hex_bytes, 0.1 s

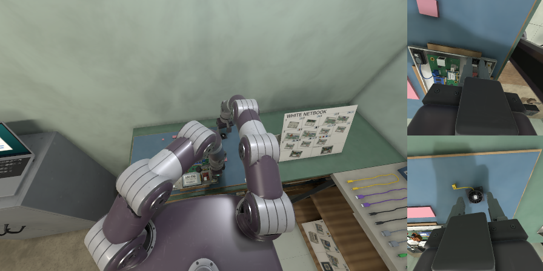R 127 794 594, 0 100 0, 96 0 29, 53. L 58 816 319, -1 100 0, 15 0 -99, 16. Base. Camera 851, 0 81 58, 100 0 0

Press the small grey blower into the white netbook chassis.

800800800800800800707800800800800800800D53800800800
